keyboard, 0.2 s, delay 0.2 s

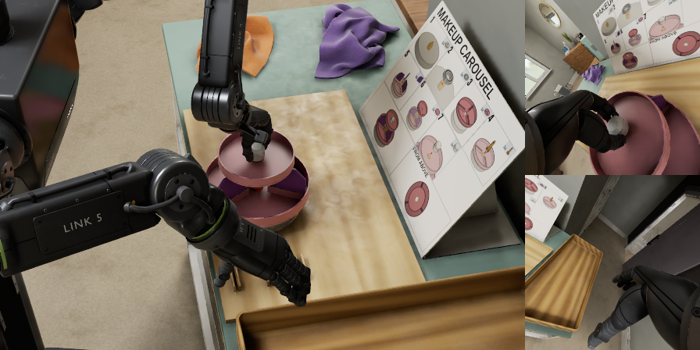R -3 827 652, 0 100 0, 100 0 -8, 81, tips 13 -10 103, 18 89 104, 3 90 105, -11 90 102, -24 88 86. L -14 1055 1135, 0 100 0, -49 0 -87, 25, tips 13 -21 105, 20 -59 105, 6 -57 106, -8 -34 55, -18 -33 50. Base. Camera 1205, 0 70 71, 100 0 0

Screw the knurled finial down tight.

L> e24 x17 thumb 0 -2 0 index 0 2 -1 middle 0 1 -1 ring 0 0 -1 little 0 0 -1
